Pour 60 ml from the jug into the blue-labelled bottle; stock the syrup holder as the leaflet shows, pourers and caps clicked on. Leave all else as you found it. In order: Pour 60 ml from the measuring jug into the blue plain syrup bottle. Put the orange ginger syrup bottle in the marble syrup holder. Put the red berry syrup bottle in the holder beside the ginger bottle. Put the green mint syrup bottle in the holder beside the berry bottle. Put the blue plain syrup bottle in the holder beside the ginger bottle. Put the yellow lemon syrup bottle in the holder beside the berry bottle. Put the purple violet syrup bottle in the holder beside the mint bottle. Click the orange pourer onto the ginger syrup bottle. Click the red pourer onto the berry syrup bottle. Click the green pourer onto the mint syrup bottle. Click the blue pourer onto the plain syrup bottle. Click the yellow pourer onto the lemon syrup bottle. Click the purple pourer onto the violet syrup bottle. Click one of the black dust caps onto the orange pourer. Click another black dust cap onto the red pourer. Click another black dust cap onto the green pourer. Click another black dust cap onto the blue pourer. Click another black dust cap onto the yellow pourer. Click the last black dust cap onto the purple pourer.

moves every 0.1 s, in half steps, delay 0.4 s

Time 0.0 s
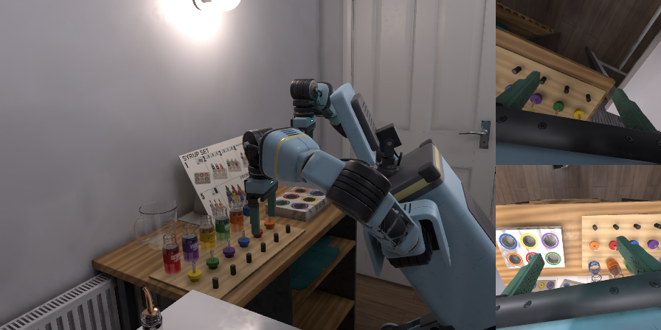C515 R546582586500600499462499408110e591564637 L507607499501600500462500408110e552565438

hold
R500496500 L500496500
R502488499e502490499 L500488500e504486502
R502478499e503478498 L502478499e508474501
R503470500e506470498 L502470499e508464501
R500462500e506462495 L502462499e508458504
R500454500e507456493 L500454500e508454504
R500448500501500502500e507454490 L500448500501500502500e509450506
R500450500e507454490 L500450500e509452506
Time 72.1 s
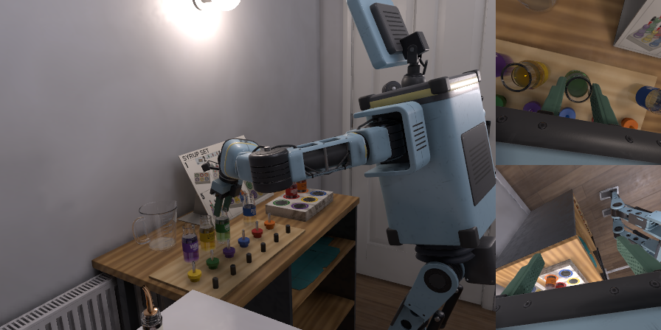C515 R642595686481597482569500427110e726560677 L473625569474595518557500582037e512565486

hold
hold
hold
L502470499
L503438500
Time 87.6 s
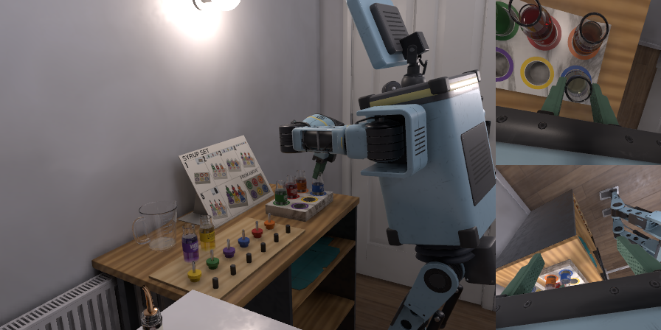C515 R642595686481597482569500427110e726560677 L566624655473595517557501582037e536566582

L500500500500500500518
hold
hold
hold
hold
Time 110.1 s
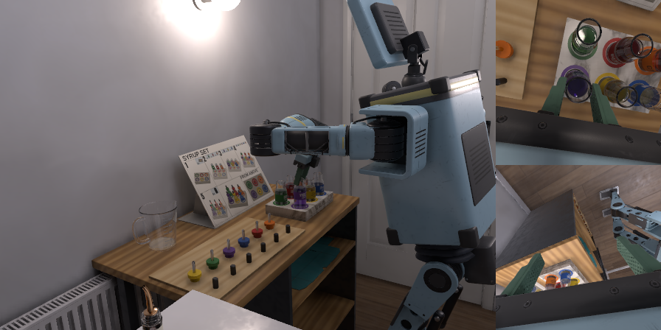C515 R642595686481597482569500427110e726560677 L543618621472594518556501583036e512560550

L500494500502500506500
L500504500
hold
hold
hold
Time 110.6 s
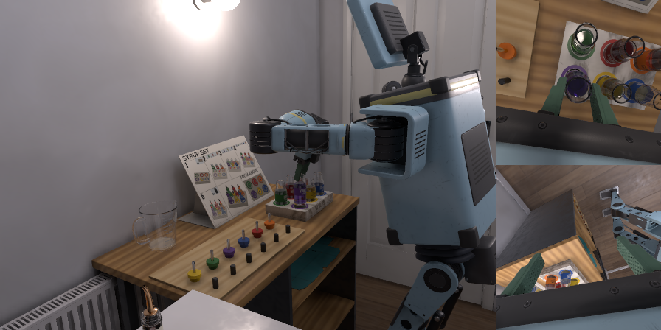C515 R642595686481597482569500427110e726560677 L543614621472594519557501582036e512558550

hold
L500504500503500500500
L498508501
L498510501503500500500
L500508500
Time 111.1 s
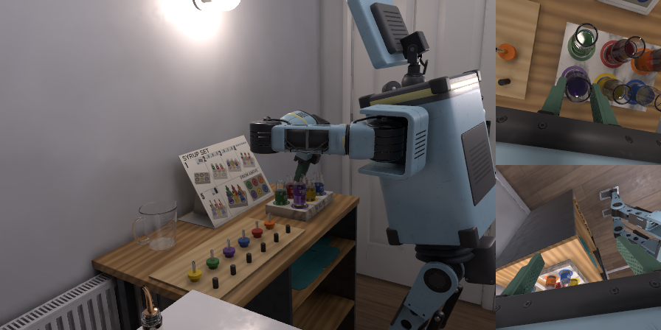C515 R642595686481597482569500427110e726560677 L543615621470594519557502582036e512558550

L502510499
L500510500
L500510500
L500510500
L500498500500500500500
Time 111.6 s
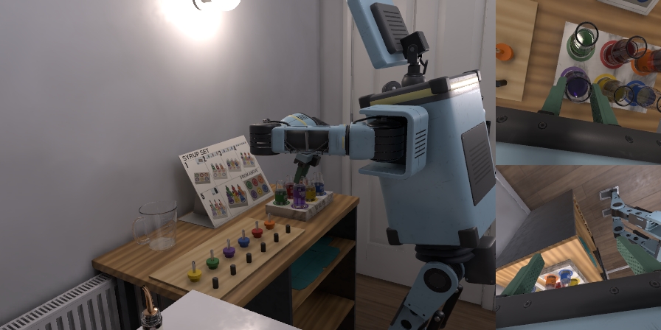C515 R642595686481597482569500427110e726560677 L543617621470593521557500582036e512559550

hold
hold
hold
hold
hold
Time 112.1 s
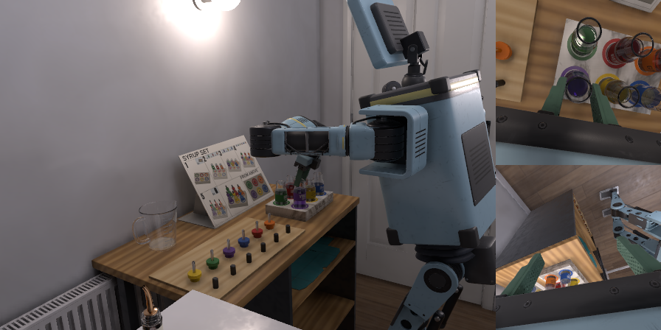C515 R642595686481597482569500427110e726560677 L543620621470593520557500582036e512561550

L500500503501500502500
L500502503
hold
L498502501
hold
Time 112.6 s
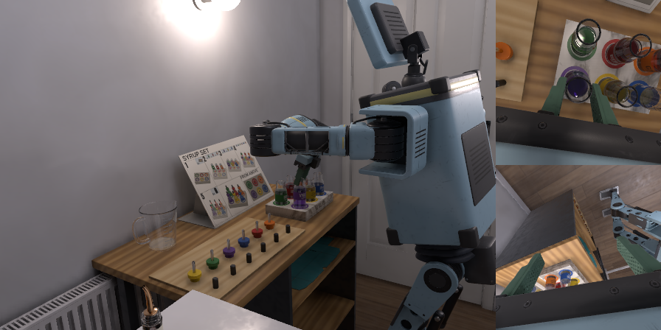C515 R642595686481597482569500427110e726560677 L543619621470593520557500582036e512560550

hold
L498482501500500497500
L498464501499500496500
L498472501499500496500
L500494500498500497500
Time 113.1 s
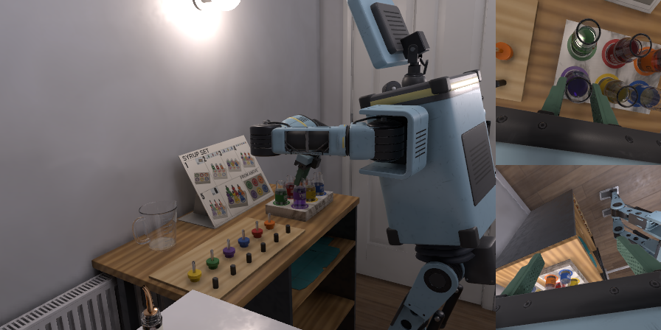C515 R642595686481597482569500427110e726560677 L543619621470593520557501582036e512560550

L500504500498500497500
hold
hold
hold
L502500499
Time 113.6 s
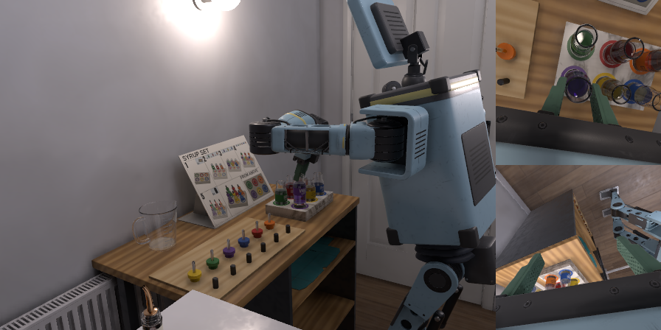C515 R642595686481597482569500427110e726560677 L543614621473594519557500582036e512558549

L504506499
L504510499498500501500
L502510499
L500510500
L500510500
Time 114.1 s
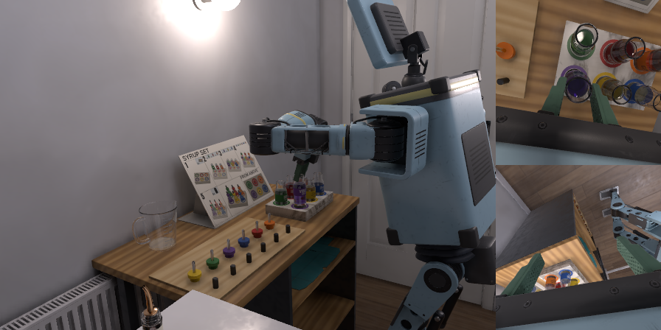C515 R642595686481597482569500427110e726560677 L543615621474595518557500582036e512559549

L500510500
L500510500
L502510499
L502498499500500500500
hold
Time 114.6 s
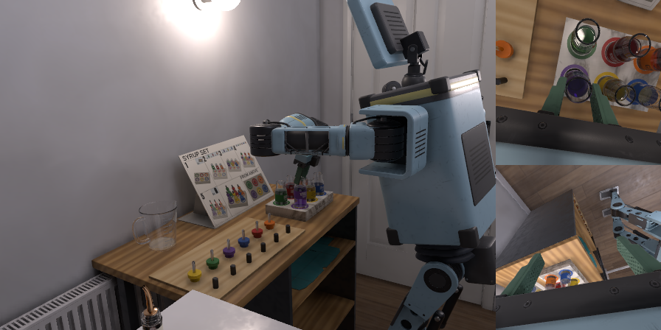C515 R642595686481597482569500427110e726560677 L543618621473595518556501583036e512560550

hold
hold
hold
hold
L502502499
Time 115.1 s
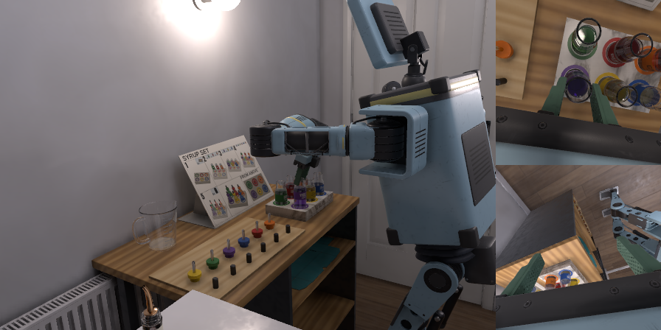C515 R642595686481597482569500427110e726560677 L543618621472594518556501583036e512560550

L502504499
hold
hold
L500484500
L500468500
